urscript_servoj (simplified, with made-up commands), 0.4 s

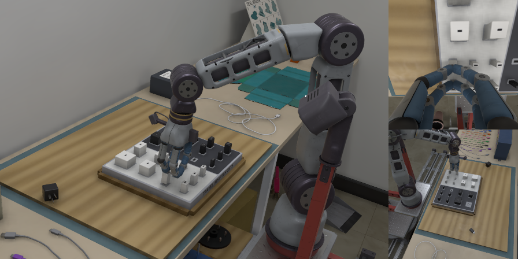R joints -36 -2 120 -1 61 126, 632 222 101, 4 1 -100, 0 -100 -1, 0, tips 18 -6 147, 18 5 147, -18 5 147, -18 -6 147. Torso joints 243. Base. Camera 108 1214 789, 39 -81 -45, -87 -48 11
servoj([-0.6285, -0.0414, 2.0886, -0.0196, 1.0600, 2.2053])
rq_move(255)
set_thumb([0.018, -0.006, 0.147])
set_index([0.018, 0.005, 0.147])
set_middle([-0.018, 0.005, 0.147])
set_ring([-0.018, -0.006, 0.147])
set_torso([0.243])
set_base([0.000, 0.000, 0.0000])

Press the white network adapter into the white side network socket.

servoj([-0.6278, -0.0266, 2.1134, -0.0199, 1.0210, 2.2054])
rq_move(254)
set_thumb([0.018, 0.000, 0.143])
set_index([0.018, -0.005, 0.142])
set_middle([-0.018, -0.005, 0.142])
set_ring([-0.018, 0.003, 0.142])
